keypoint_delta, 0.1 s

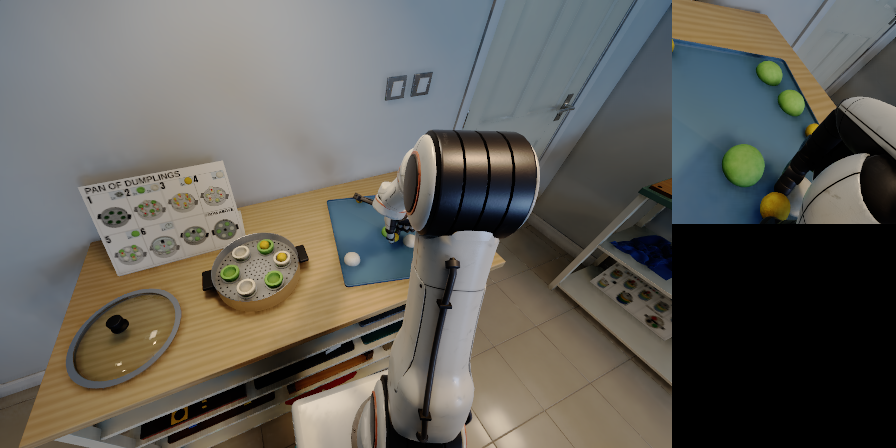R 208 684 645, 0 100 1, 61 -1 80, 11, tips 22 44 176, 22 89 178, 9 62 96, -14 58 85, -30 58 77. Base. Camera 748, 0 70 72, 100 0 0

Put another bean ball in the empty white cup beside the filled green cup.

R467465496507499505493500489t501507499i501494499m500500496r500501496l500501497 B500500500
